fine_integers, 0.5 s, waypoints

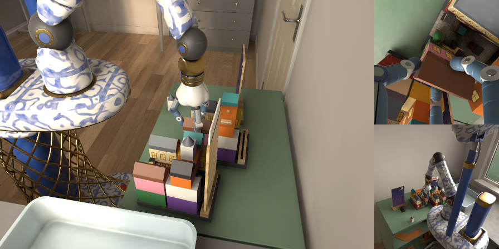R 452 -84 142, 1 4 -100, 99 -16 0, 46, tips 0 -32 147, 27 14 147, -27 15 147. Base. Camera 487 -688 649, -7 76 -65, 100 7 -1
45214,-8422,14247,-23804,-20154,-461,4623,0,-3239,14652,2678,1444,14690,-2681,1462,14661,0,0,0

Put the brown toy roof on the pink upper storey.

45224,-8419,13824,-23819,-20145,-475,5063,0,-3472,14690,2917,1602,14722,-2898,1581,14663,-2,-3,-1
